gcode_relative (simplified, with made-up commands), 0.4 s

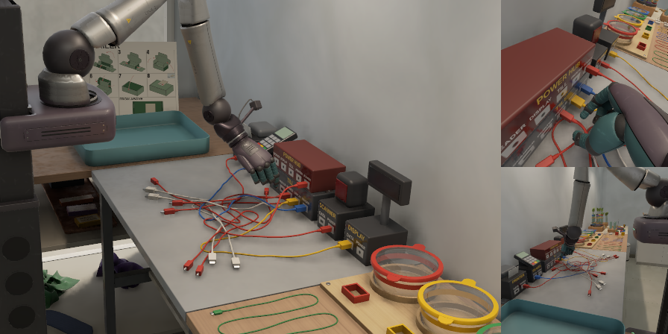R 567 -53 67, 42 8 -90, 19 -98 0, 11, tips 15 29 124, 15 65 126, 6 43 74, -10 40 66, -21 39 59. Base. Camera -266 -1655 799, 41 84 -36, 91 -42 4

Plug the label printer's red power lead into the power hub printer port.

G91 G1 X2.3 Y11.6 Z-2.7 A-0.2 B0.0 C16.5 S11.1
